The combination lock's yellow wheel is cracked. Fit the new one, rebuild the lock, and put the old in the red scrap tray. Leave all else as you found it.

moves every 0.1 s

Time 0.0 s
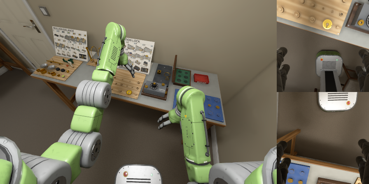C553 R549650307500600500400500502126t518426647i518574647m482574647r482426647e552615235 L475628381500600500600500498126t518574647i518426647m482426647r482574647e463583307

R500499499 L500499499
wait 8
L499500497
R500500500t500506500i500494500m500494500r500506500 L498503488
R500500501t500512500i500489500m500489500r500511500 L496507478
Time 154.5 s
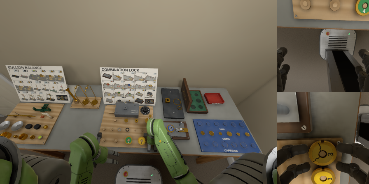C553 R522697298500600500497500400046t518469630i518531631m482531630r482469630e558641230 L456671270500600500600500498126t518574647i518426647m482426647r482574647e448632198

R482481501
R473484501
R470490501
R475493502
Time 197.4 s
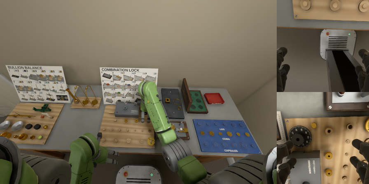C553 R511675338501600499497499400108t518438647i518562647m482562647r482438647e540632270 L456671270500600500600500498126t518574647i518426647m482426647r482574647e448633198

R458503520
R458503520
R458502519
R460502518
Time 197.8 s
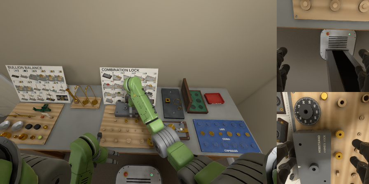C553 R493677347501600499497499400108t518438647i518562647m482562647r482438647e529628281 L456671270500600500600500498126t518574647i518426647m482426647r482574647e448633197

R466502516
R475501512
R484500507
hold
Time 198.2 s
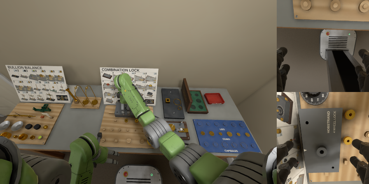C553 R481677352501600499497499400108t518438647i518562647m482562647r482438647e522623288 L456671270500600500600500498126t518574647i518426647m482426647r482574647e448633197

hold
R502500499
hold
hold
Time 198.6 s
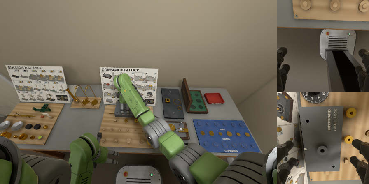C553 R481677352500600500497500400108t518438647i518562647m482562647r482438647e522624288 L456671270500600500600500498126t518574647i518426647m482426647r482574647e448633198

R501511500
R501522501
R501526500
R500524500501500501500t500504500i500498500m500497500r500503500
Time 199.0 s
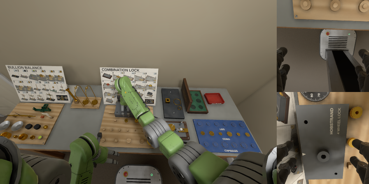C553 R481684353500600499497500400108t518438647i518562647m482562647r482438647e522625288 L456671270500600500600500498126t518574647i518426647m482426647r482574647e448633198

R501520498t500510500i500492500m500491500r500508500
R501514498t500511500i500488500m500489500r500511500
R501507499t500503500i500494501m500494501r500506501
Rt500508500i500487501m500486501r500514501
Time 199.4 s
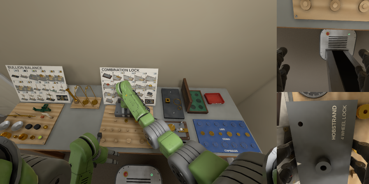C553 R481692353500600500497500400094t518446647i518555647m482555646r482446647e522626288 L456671270500600500600500498126t518574647i518426647m482426647r482574647e448633197

Rt500516500i500476500m500475500r500524500
Rt500517500i500475500m500473500r500525500
hold
hold
R501498499
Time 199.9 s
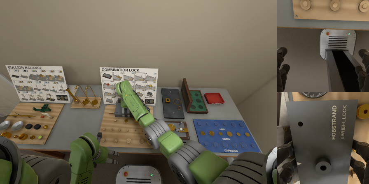C553 R481692353500600500497500400091t518447647i518554647m482553647r482447647e522626288 L456671270500600500600500498126t518574647i518426647m482426647r482574647e448633198

R501493499
R503481498
R508469496
R523468489
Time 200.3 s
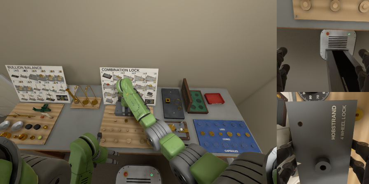C553 R484683351500600501497501400091t518447647i518553647m482553647r482447647e524627286 L456671270500600500600500498126t518574647i518426647m482426647r482574647e448633197

R538473482
R545479479
R546480479
R545481480
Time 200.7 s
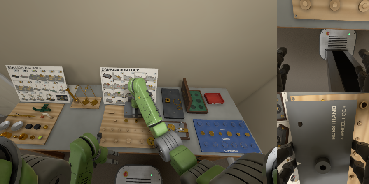C553 R502675343499600501497501400091t518447647i518553647m482553647r482447647e534631277 L456671270500600500600500498126t518574647i518426647m482426647r482574647e448633198

R545481480
R545481479
R545481479
R545482479
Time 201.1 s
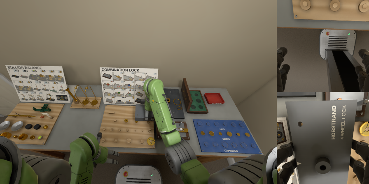C553 R521667335499600501497501400091t518447647i518553647m482553647r482447647e543631266 L456671270500600500600500498126t518574647i518426647m482426647r482574647e448633197

R546483478e517474471 Le498500500
R546487478e516472469 Le498500500
R547490478e513482472 Le498500500
R547494478
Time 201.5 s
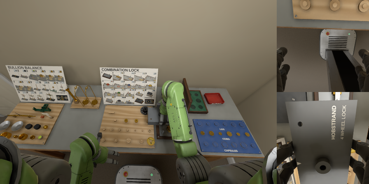C553 R538663327499600501497501400091t518447647i518553647m482553647r482447647e550623254 L456671270500600500600500498126t518574647i518426647m482426647r482574647e447633198

R547498478
R545506479
R540514482
R525524489
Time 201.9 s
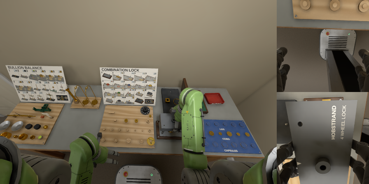C553 R559667318499600501497501400091t518447647i518553647m482553647r482447647e552623244 L456671270500600500600500498126t518574647i518426647m482426647r482574647e448633198

R509529496e500512493
R501522499e500507496
R499511500
hold
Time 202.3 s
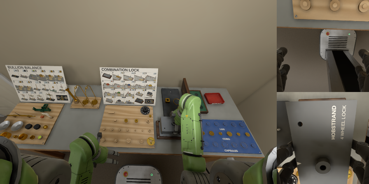C553 R560675317499600500497500400091t518447647i518553647m482553647r482447647e552627242 L456671270500600500600500498126t518574647i518426647m482426647r482574647e448633198

R500499499
hold
hold
R500500499500499500500
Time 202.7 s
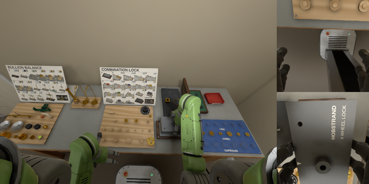C553 R560675317500600500497500400091t518447647i518553647m482553647r482447647e552627242 L456671270500600500600500498126t518574647i518426647m482426647r482574647e447633198

R500501499
R500505500
R500509500
R500514499
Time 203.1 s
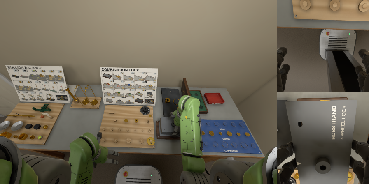C553 R560679317500600500498500400091t518447647i518553647m482553647r482447647e552628242 L456671270500600500600500498126t518574647i518426647m482426647r482574647e448633198

R500517499
R500515500
R500511500
R500506500
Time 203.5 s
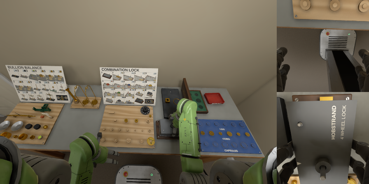C553 R560686317500600500498500400091t518447647i518553647m482553647r482447647e552631241 L456671270500600500600500498126t518574647i518426647m482426647r482574647e448633198

hold
hold
hold
R500500499t500509501i500488501m500488501r500512501
Rt500501500i500500501m500500501r500500501
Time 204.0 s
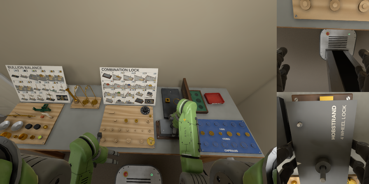C553 R560686317500600500498500400091t518447647i518553647m482553647r482446647e552631241 L456671270500600500600500498126t518574647i518426647m482426647r482574647e448633198

R500500500t500499500i500501500m500501500r500499500
Rt500498500i500501500m500501500r500499500
Rt500498500i500501500m500501500r500498500
R500500499t500497500i500502500m500502500r500497500
Rt500495500i500505500m500504500r500495500
Ri500503499m500503499r500497499
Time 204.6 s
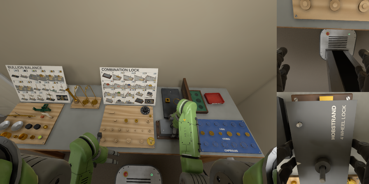C553 R560686317500600500498500400102t518441647i518559648m482558648r482441648e552631241 L456671270500600500600500498126t518574647i518426647m482426647r482574647e448633198

R500498500t500498500
R500487500
R499476500t500506500i500499500m500499500r500501500
R495473500t500511500i500493500m500493500r500507500
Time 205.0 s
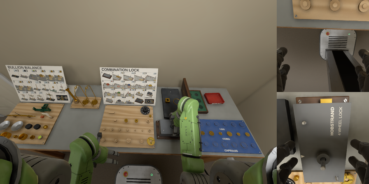C553 R560681317500600501498501400102t518441647i518559647m482559647r482441647e552629241 L456671270500600500600500498126t518574647i518426647m482426647r482574647e448633198

R490477501499499500500t500512500i500488500m500488500r500511500
R481482504499497500500i500489500m500489500r500511500
R472488506500497500500t500504499i500489496m500488496r500511497
R468495508500497500500t500503500i500488491m500488491r500511492
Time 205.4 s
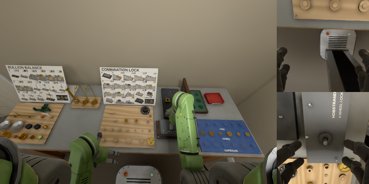C553 R550672319500600500501500400074t518454647i518543645m482543644r482456645e552626244 L456671270500600500600500498126t518574647i518426647m482426647r482574647e448633198

R466500508500497500500t500504498i500487486m500487486r500512487
R466503508500497501500t500507494i500488488m500489488r500512487
R466504507500497501500t500508491i500489493m500490493r500511492
R467506507500497501500t500510487i500497497m500497497r500509496
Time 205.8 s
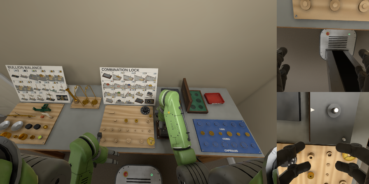C553 R535674323500600500506500400049t518463639i518528631m482528631r482471631e550627248 L456671270500600500600500498126t518574647i518426647m482426647r482574647e448633198

R467508507500497501500t500510490i500497499m500496499r500503499
R467509507500497501500t500508494i500497500m500497500r500503500
R468510507t500507498i500497500m500497500
R469512507501497500500t500498502i500495498m500496498r500506498
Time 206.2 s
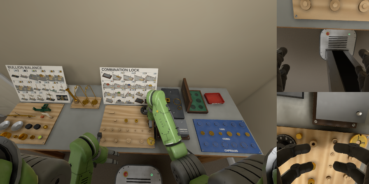C553 R521678326500600499510499400036t518474631i518525631m482525631r482475631e547629254 L456671270500600500600500498126t518574647i518426647m482426647r482574647e448633198

R468512507501497501500t500503500i500499500m500499500r500501500
R468512507500497501500t500504498i500496499m500495499r500504498
R469512507500497501500t500509496i500491497m500491497r500508497
R469513507501497501500t500501500i500501501m500501501r500498501
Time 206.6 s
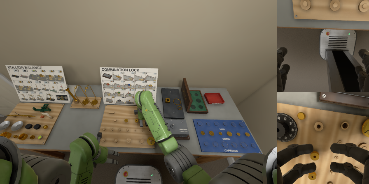C553 R507684329500600499515499401024t518479629i518519628m482518628r482482628e542631261 L456671270500600500600500498126t518574647i518426647m482426647r482574647e448633198

R470512506501497501500t500498501r500495502
R473510505501497501500i500506502m500506502
R477509505501497501500
R484507504
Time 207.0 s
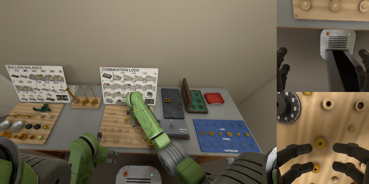C553 R496689331500600500519500402033t518476631i518524631m482524631r482476631e537632266 L456671270500600500600500498126t518574647i518426647m482426647r482574647e448633198

R489504502500498501500
R495502501
hold
hold
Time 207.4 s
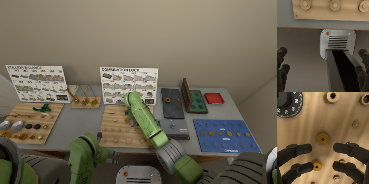C553 R494690332500600500520500402033t518475631i518524631m482524631r482476631e535632267 L456671270500600500600500498126t518574647i518426647m482426647r482574647e448633198

R501499499
hold
hold
R500502500
R500506500
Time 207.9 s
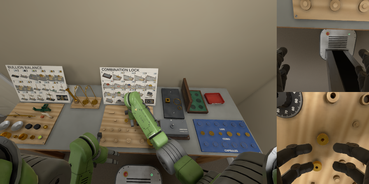C553 R494690332500600500520500402033t518475631i518524631m482524631r482476631e535632267 L456671270500600500600500498126t518574647i518426647m482426647r482574647e448633198

R501515500
R501522499
R501520499
R500514499501500500500t500504500i500497500m500497500r500503500
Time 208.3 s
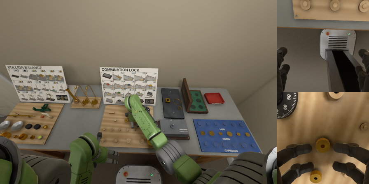C553 R494698332500600500520500402033t518476631i518524631m482524631r482476631e535634267 L456671270500600500600500498126t518574647i518426647m482426647r482574647e448633198

R500508499t500507500i500495500m500495500r500505500
R501504499i500495500m500495500r500505500
Rt500503500i500495500m500495500r500505500
Rt500496500i500495500m500495500r500505500
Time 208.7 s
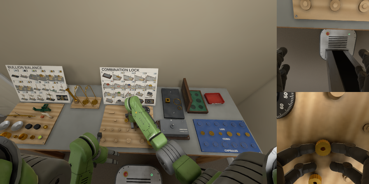C553 R494700332500600500520500402022t518481631i518520631m482519631r482482631e535635267 L456671270500600500600500498126t518574647i518426647m482426647r482574647e448633198

Rt500496500i500500499m500495500r500505500
Ri500501500m500495500r500505500
Rm500495500r500505500
Rm500495500r500505500
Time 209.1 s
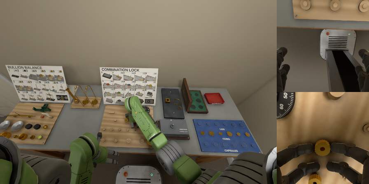C553 R494700332500600500520500402026t518478631i518520631m482513631r482488631e535635267 L456671270500600500600500498126t518574647i518426647m482426647r482574647e448633198

Rm500495500r500505500
Rm500495500r500505500
Rm500495500r500505500
Rt500503500i500499500m500499500r500501500
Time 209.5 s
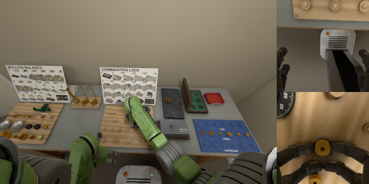C553 R494700332500600500520500402026t518478631i518520631m482507631r482493631e535635267 L456671270500600500600500498126t518574647i518426647m482426647r482574647e448633198

Rt500507498i500493497m500495497r500505497
Rt500510497i500488495m500491494r500509494
Rt500510496i500486493m500488492r500512492
Ri500487494
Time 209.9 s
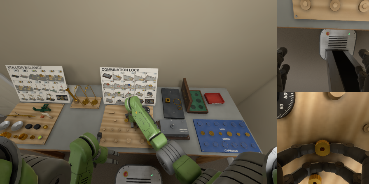C553 R494700332500600500520500402019t518482630i518518630m482506630r482494630e535635267 L456671270500600500600500498126t518574647i518426647m482426647r482574647e448633198

R500498500t500510496i500486494m500488493r500512493
R500495500
R502491498500499500500t500509495
R511484493500493500500
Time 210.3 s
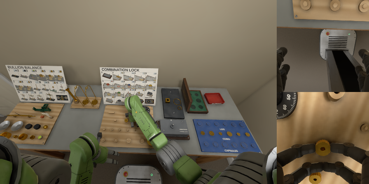C553 R494698332500600500521500402019t518483631i518518631m482506630r482494630e536634267 L456671270500600500600500498126t518574647i518426647m482426647r482574647e448633198

R521478488500486500500
R531477482500479500500
R538480478500474500500
R542481476499472499500
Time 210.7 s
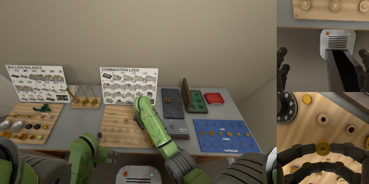C553 R508688324499600501552501415019t518483631i518518631m482506630r482494630e543633257 L456671270500600500600500498126t518574647i518426647m482426647r482574647e448633198

R543482476499472499500
R542482476499472499500
R542483476499471499500
R542484476500471499500
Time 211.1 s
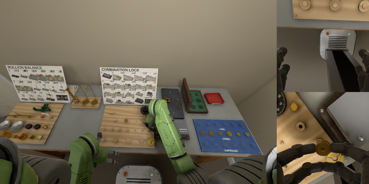C553 R526680314499600501583501444019t518483631i518518631m482506630r482494630e551629243 L456671270500600500600500498126t518574647i518426647m482426647r482574647e448633198

R542486476500472499500
R536494480499476499500
R528503484499482499500e502498481
R516507491499490499500e500505490
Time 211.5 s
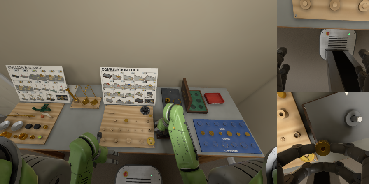C553 R540679306499600500596501472019t518483631i518518631m482506630r482494630e553625232 L456671270500600500600500498126t518574647i518426647m482426647r482574647e448632198

R505507497e500507497 Le500496498
hold
R500501501500500499500
hold
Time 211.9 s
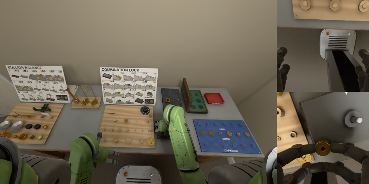C553 R541680306500600500596500473019t518483631i518518631m482506630r482494630e553628231 L456671270500600500600500498126t518574647i518426647m482426647r482574647e448632198

hold
R500501499
R499503500
R499506500
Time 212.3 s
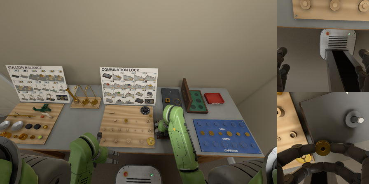C553 R540681306500600500596500473019t518483631i518518631m482506630r482494630e553628231 L456671270500600500600500498126t518574647i518426647m482426647r482574647e448632198

R500507500
R500504500
R500501500
hold
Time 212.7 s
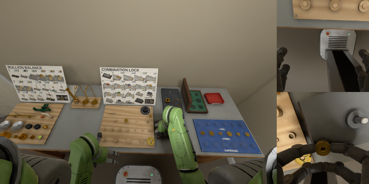C553 R540683306500600500596500473019t518483631i518518631m482506630r482494630e554629231 L456671270500600500600500498126t518574647i518426647m482426647r482574647e448632198

hold
hold
R500499500500504500500
R497500501500524500500
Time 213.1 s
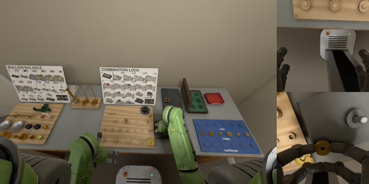C553 R540683306500600500596500471019t518483631i518518631m482506630r482494630e553629231 L456671270500600500600500498126t518574647i518426647m482426647r482574647e448632198

R494500503500547500500
R494500505500557500500
R495500507500559500500
R496500508500560500500
